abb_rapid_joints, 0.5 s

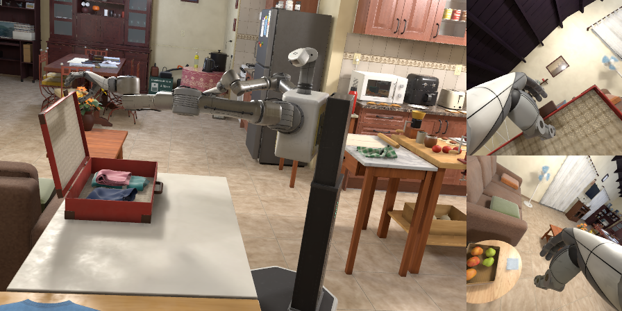R joints 70 79 -66 129 53 -74 79, 630 -286 272, 7 -1 -100, 99 -9 7, 43, tips 14 21 134, 25 80 136, 7 80 136, -11 81 131. L joints 83 59 -88 68 7 -51 102, 928 436 409, 68 34 -65, -58 -29 -76, 64, tips 12 -11 134, 25 -91 135, 7 -91 135, -12 -91 132. Torso joints 693. Base. Camera -295 1964 762, 30 -91 -29, -93 -34 11
T_ROB_R: MoveAbsJ [70.1,78.6,-66.0,129.2,53.1,-74.1,79.0], vmax, fine, tool0;
T_ROB_R: g_MoveTo 43.4;
T_ROB_R: Set_thumb [13.7,20.9,134.4];
T_ROB_R: Set_index [25.0,80.5,135.6];
T_ROB_R: Set_middle [6.7,80.4,135.6];
T_ROB_R: Set_ring [-11.1,81.1,131.5];
T_ROB_L: MoveAbsJ [83.2,59.2,-87.5,68.4,6.5,-50.7,101.9], vmax, fine, tool0;
T_ROB_L: g_MoveTo 64.1;
T_ROB_L: Set_thumb [12.0,-10.6,134.2];
T_ROB_L: Set_index [25.0,-90.7,135.2];
T_ROB_L: Set_middle [6.9,-91.1,135.4];
T_ROB_L: Set_ring [-11.8,-91.3,131.5];
Set_torso [693.2];
Set_base [0.0,0.0,0.0];

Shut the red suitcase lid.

T_ROB_R: MoveAbsJ [70.1,78.7,-65.9,129.3,53.2,-74.1,79.0], vmax, fine, tool0;
T_ROB_R: g_MoveTo 43.7;
T_ROB_R: Set_thumb [13.3,20.7,134.4];
T_ROB_R: Set_index [24.9,81.1,135.5];
T_ROB_R: Set_middle [6.7,80.3,135.5];
T_ROB_R: Set_ring [-11.1,81.7,131.4];
T_ROB_L: MoveAbsJ [81.7,55.2,-87.0,58.7,4.9,-45.1,102.7], vmax, fine, tool0;
T_ROB_L: g_MoveTo 56.1;
T_ROB_L: Set_thumb [12.0,-17.7,134.2];
T_ROB_L: Set_index [25.0,-86.5,135.2];
T_ROB_L: Set_middle [6.9,-88.8,135.4];
T_ROB_L: Set_ring [-11.7,-87.1,131.5];
